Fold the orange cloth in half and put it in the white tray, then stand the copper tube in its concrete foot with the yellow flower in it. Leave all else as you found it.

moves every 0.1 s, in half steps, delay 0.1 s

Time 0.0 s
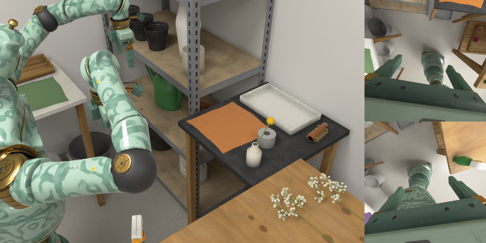C538 R442672452500600501546500411110e467638388 L437674569501600500546500411110e368639582

hold
R500506500 L500506500
R500520500e499510497 L500520500e498502499
R502536501e502524496 L500538500e496512500
R502546501e506538501 L502548501e497524503
R500550500e508542501 L502550501e498530506
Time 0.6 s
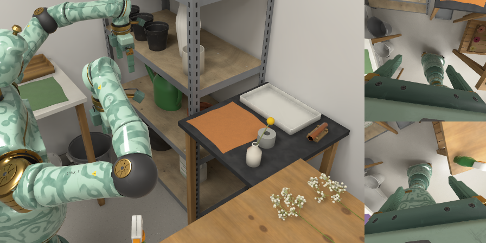C538 R443678453500600501546500411110e467641387 L437681569501600500546500411110e367640582

R498548499e510542502 L498546499e499532506
R498538499e508538501 L496536498e498528504
R496526498e507532503 L496524498e499524502
Le498510499
hold
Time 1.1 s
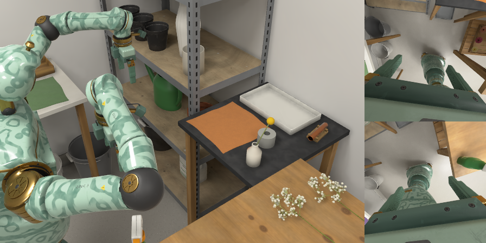C538 R442688452500600501545500411110e469652388 L437691569501600500546500411110e367648584

R496498498
hold
hold
R502504510499500502460 L491504496499504502460
R503508523498502506460 L476506490497508503460
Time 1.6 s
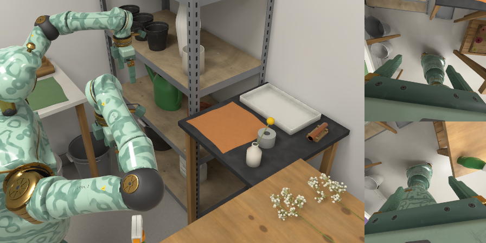C538 R442688453500600501546500411110e469652388 L437691569500600500545500411105e367648583

R505514544496504509461 L455512483495514507470
R509520565494504513500 L439518476493522510500
R513526582493504517500 L424524470491528511500
R515530591492504518500 L413528465490532513500
R515532596491506520500 L407528462489534515500
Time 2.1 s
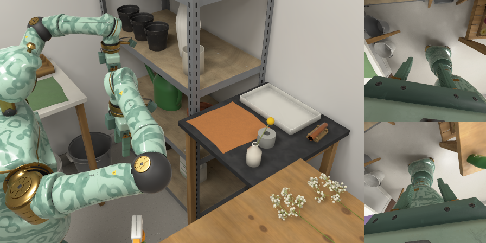C538 R445693469488599495543501410060e473654402 L422696562493600495528498404060e359651587

R515532596491506520500 L409528463489532515500e452488501
R519534593493506517500 L421530462491530516500e456476496
R523536588495506511500 L438530456493524512500e476484496
R532540583498506504500 L472536449496514505500e505496498
R540544578502506496500 L507542444500504500500
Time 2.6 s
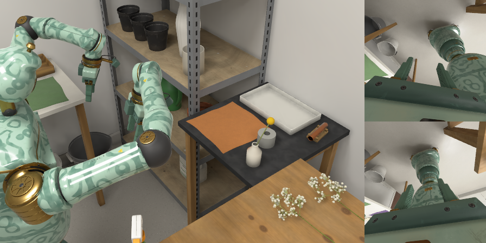C538 R450703494472595488538499407060e472659427 L402704551480598492502492400060e347650588

R548550571506504487500 L538546438502494494500
R555554565508504482500 L560548432505486489500
R557554564508506482500 L569550430506484487500
R557554564508506482500 L573550431506484487500
R559552565509504480500 L572550433506482485500
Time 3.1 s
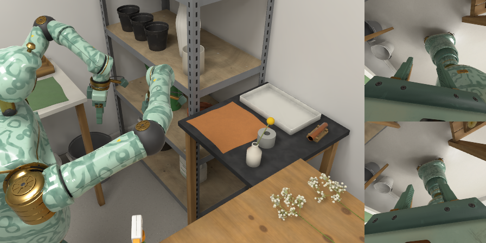C538 R464717513483598493533499406060e467665444 L415718534487599495510496401060e365649584

R557552564509504480500 L570548432506482485500
R551546559508504482500 L563544435506486487500
R544540549507504483500 L554538445504488486500
R533526536506502487500 L540528463502490490500
R518514523504502491500 L525516478501494494500
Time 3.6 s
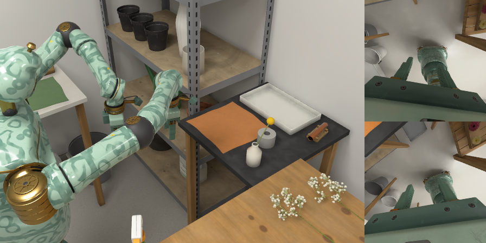C538 R478730528497600498529499404060e458673459 L432729518498600500523500403060e388650572

R508506512 L512506488
R503502503
hold
hold
hold
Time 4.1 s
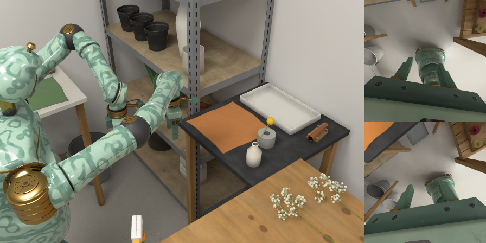C538 R479731531500600500529500404060e455675463 L434731516500600500525500403060e392651570

hold
hold
R498496499
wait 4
B501500500
B503499501
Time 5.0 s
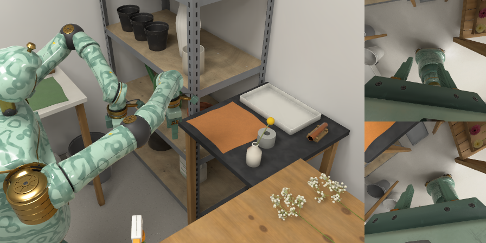C538 R479731531500600500529500404060e456674462 L434731516500600500525500403060e392651570

B504498502
B505498502
B506498502
B508498503
B509497504
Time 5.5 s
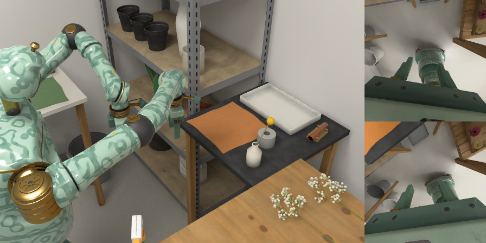C538 R482731532500600500529500404060e458674463 L436731517500600500525500403060e394651571

B510496504
B511496504
B513496504
B514496505
B515495506
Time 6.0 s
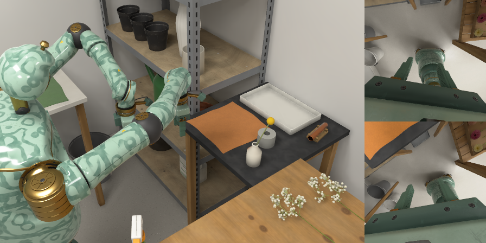C538 R487731535500600500531500405060e464674466 L442731520500600500527500404060e398651572

B516495506
B517495506
B518494507
B519494507
B519494507
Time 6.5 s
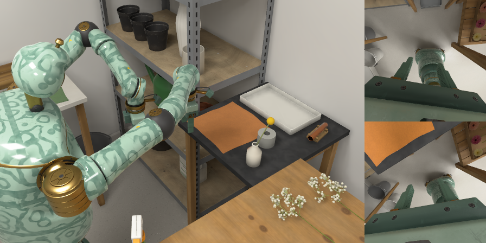C538 R494731540500600500533500406060e473674470 L450731523500600500529500404060e404651575

B520493508
B521493508
B522493508
B523493509
B523492509
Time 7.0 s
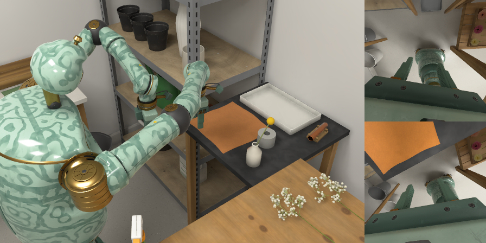C538 R504731546500600500536500407060e484674476 L459731528500600500532500405060e413651578

B523492509
B524492509
B525492509
R500500500 B525492509
B525492509
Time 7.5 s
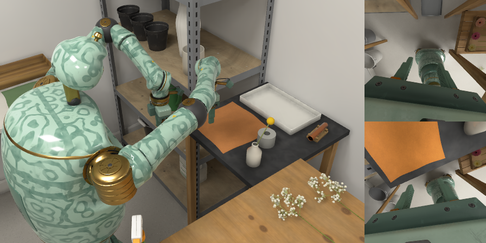C538 R514731554500600500539500408060e497674482 L470731534500600500535500406060e422651582

B525492510
B525492510
B525492509
B525492509
B526492510
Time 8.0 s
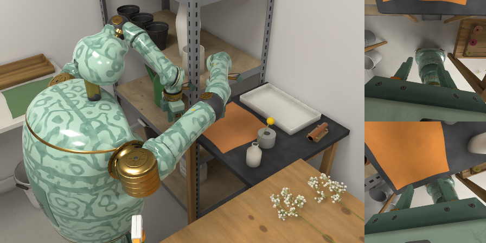C538 R525731562500600500542500409060e510674490 L482731541500600499539500408060e431651587

B525492510
B524492509
B524492509
B524492509
B524492509
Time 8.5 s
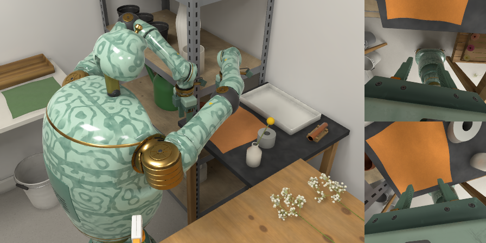C538 R535731570500600500546500411060e522674498 L492731548500600500542500409060e440651592

B523492508
B522493508
B522493508
B521493508
B520493508
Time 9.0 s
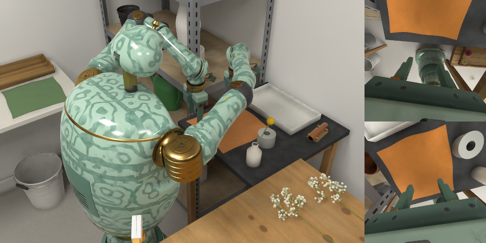C538 R544731578500600500548500413060e534674506 L502731554500600499545500411060e449651597

B520494507
B519494507
B517494507
B516495506
B516495506
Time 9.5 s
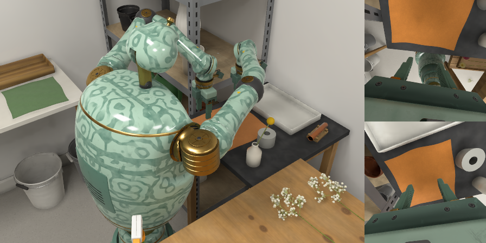C538 R551731585500600500551500414060e543674512 L510731560500600499547500412060e456651602

B515495506
B513495505
B512496504
B511497504
B510497504
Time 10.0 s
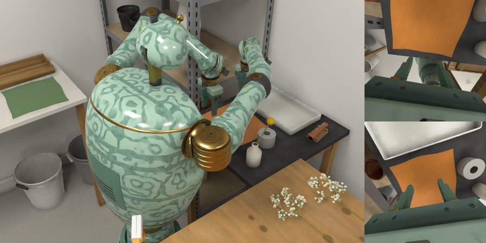C538 R556731590500600500552500415060e550674518 L516731564500600500549500413060e461651605

B509497503
B508497503
B506498502
B504499502
B503499502
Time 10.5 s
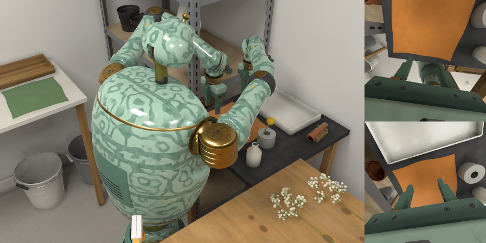C538 R559731593500600500553500415060e554674521 L519731567500600499550500413060e464651607

B502499501
hold
hold
hold
R500508500 L498508499
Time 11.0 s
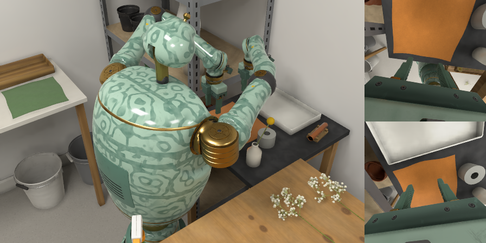C538 R559731593500600500554500416060e555674521 L519731567500600499550500413060e464651607

R500522500 L498522499
R500542500 L498542499
R501560503500498500500 L497560501500498500500
R501576503 L497574501
R501582503 L497580501501498498500
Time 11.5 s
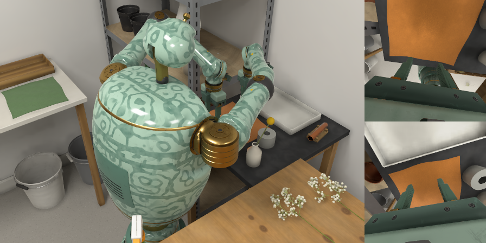C538 R559742594500600499554500416060e554680522 L519742567500600499551500414060e467656608

R501576503 L497574501
R501564503503498499500 L497564501
R499546502 L498546499
R500530500 L498530499
R500518500 L501518498
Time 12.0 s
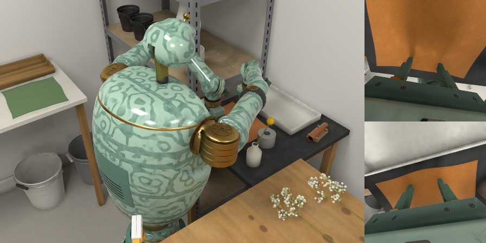C538 R560759594500600500555500416060e549691524 L519759568500600500551500414060e471669610

R500510500 L500510500
hold
L498500499
hold
hold
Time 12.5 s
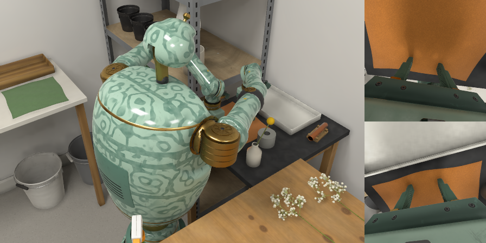C538 R560762594500600500555500416060e547693524 L519761568500600500551499414060e471671610

hold
R500502500 L500500500
R500504500 L500504500
R498506499 L500506500
R498504499 L499506497
R498504499 L499504497
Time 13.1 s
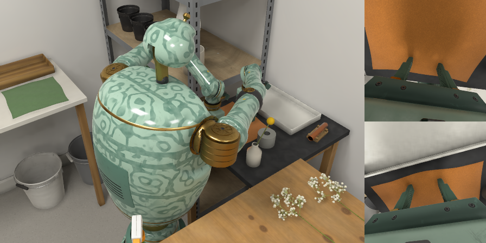C538 R560762595500600500555500416060e547693525 L519762568500600500551499414060e471671610

R500506500 L498504499
hold
L500504500
hold
hold
R498506499500500500490 L500504500500500500490
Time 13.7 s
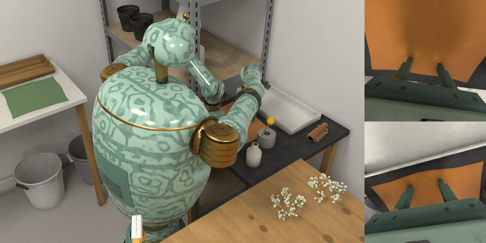C538 R560762595500600500555500416060e546694525 L519763568500600500551500414060e471672610

R498506499500500500490 L500504500502500501490
R501506498498500499490 L498504499502500501490
R501504498498500499490 L497504501500500500490
R500506500500500500490 L497506501499500502490
R501506498500500500490 L499506502499500502490
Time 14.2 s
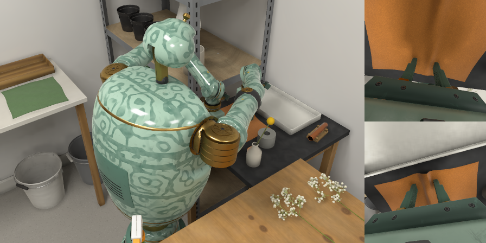C538 R560762595500600500555500416041e545694525 L519763567501600500551500414040e472672609

R501504498500500500490 L499506502502500501490
R501506498498500499490 L499504502502500501490
R501506498498500499490 L499504502500500500490
R501506498500500500490 L499506502500500500490
R501506498500500500493 L499506502502500501490
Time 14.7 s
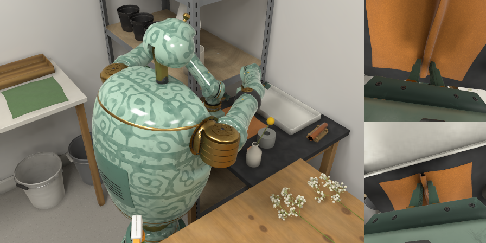C538 R560762595500600500555500416014e545694525 L519763567500600500551500414022e472672609

R501506498500500500493 L499506502502500501493
L497506501500500500494
L497506501499500502495
L497506501499500502495
L497506501500500500495
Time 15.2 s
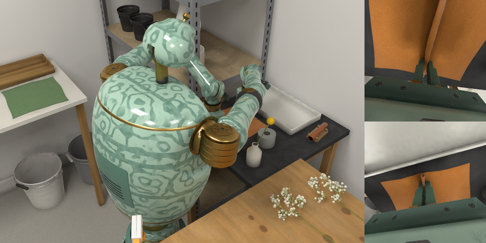C538 R560762595500600501555500416004e546694525 L519763567500600500551500414009e472672609

hold
hold
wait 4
R501504498
hold
hold
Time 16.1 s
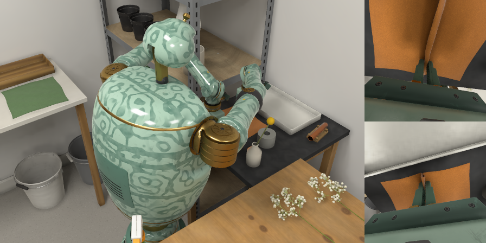C538 R560762595500600501555500416004e547693525 L519763567501600500551500414009e472672609

hold
R501500498 L497500501501498503500
R501492498499500502500 L497492501503498503500
R501476498501500503495 L499476502503500503500
R498460499505500504500 L500460500506500502500
R498456499505500504500 L499456497505500504500
